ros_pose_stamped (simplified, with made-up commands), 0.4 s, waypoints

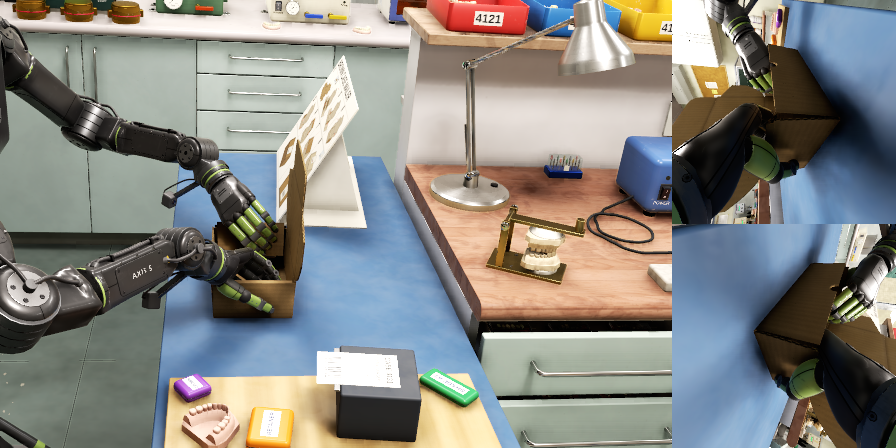R 552 -115 23, 77 -11 -63, 3 99 -13, 5, tips 12 35 123, 21 56 124, 3 54 125, -12 53 121, -28 55 109. L 552 79 42, 70 -14 -70, 2 98 -18, 39, tips 15 -19 124, 21 -77 125, 4 -69 125, -12 -69 122, -27 -71 109. Base. Camera 457 -1359 778, 15 89 -43, 99 -13 8
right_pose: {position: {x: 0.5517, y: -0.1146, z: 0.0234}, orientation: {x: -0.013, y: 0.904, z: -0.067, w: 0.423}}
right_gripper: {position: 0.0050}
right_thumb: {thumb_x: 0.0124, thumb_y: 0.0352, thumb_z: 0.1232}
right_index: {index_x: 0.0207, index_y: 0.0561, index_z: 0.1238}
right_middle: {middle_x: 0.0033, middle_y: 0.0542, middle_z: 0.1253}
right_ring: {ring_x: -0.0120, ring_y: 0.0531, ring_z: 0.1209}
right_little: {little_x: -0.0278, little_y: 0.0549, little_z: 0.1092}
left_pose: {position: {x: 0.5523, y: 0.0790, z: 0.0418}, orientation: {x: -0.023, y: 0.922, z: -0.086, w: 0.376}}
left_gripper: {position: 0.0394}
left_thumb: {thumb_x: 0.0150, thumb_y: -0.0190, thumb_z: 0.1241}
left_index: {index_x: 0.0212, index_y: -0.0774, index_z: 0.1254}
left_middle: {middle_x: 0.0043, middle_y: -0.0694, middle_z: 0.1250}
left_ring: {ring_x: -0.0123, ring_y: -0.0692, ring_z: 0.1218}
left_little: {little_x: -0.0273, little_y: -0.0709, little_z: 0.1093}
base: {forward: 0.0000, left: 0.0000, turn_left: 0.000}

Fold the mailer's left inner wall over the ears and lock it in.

right_pose: {position: {x: 0.5511, y: -0.1166, z: 0.0140}, orientation: {x: -0.015, y: 0.903, z: -0.064, w: 0.425}}
right_gripper: {position: 0.0001}
right_thumb: {thumb_x: 0.0181, thumb_y: 0.0521, thumb_z: 0.1172}
right_index: {index_x: 0.0203, index_y: 0.0513, index_z: 0.1217}
right_middle: {middle_x: 0.0042, middle_y: 0.0483, middle_z: 0.1224}
right_ring: {ring_x: -0.0117, ring_y: 0.0526, ring_z: 0.1211}
left_pose: {position: {x: 0.5530, y: 0.0827, z: 0.0372}, orientation: {x: -0.005, y: 0.917, z: -0.046, w: 0.397}}
left_gripper: {position: 0.0189}
left_thumb: {thumb_x: 0.0162, thumb_y: -0.0310, thumb_z: 0.1225}
left_index: {index_x: 0.0212, index_y: -0.0665, index_z: 0.1242}
left_middle: {middle_x: 0.0043, middle_y: -0.0605, middle_z: 0.1237}
left_ring: {ring_x: -0.0123, ring_y: -0.0639, ring_z: 0.1216}
left_little: {little_x: -0.0273, little_y: -0.0660, little_z: 0.1093}
base: {forward: 0.0000, left: 0.0001, turn_left: 0.000}
